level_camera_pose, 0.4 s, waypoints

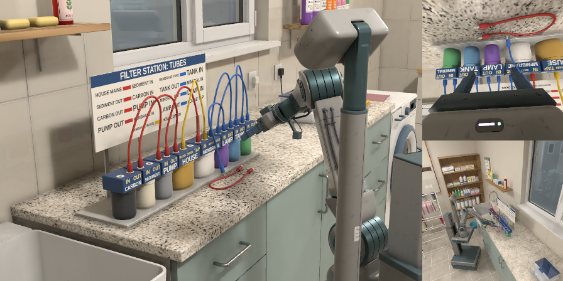R 124 478 1834, -69 59 43, -52 1 -85, 81. Base. Camera 1523, -1 26 96, 100 2 0
R531619708431559543448501415081 B500500500

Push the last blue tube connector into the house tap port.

R530630701441572537448501415110
